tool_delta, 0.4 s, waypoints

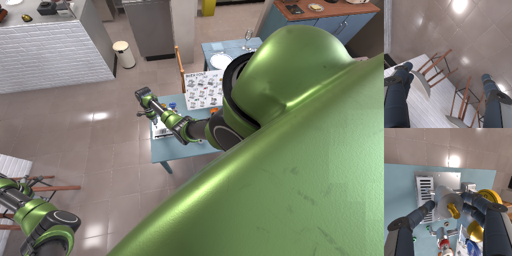R -263 853 514, -9 96 28, -30 -29 91, 49, tips 0 -33 145, 12 33 147, -12 33 147. L -780 772 48, -44 88 18, 64 45 -63, 126, tips 0 75 145, 12 -74 147, -12 -74 147. Base. Head -48 63. Camera 1816, 0 89 45, 100 0 0

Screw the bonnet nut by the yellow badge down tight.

R498501500501532389501t500499501i500500500 L500500500500500500500 B501500500
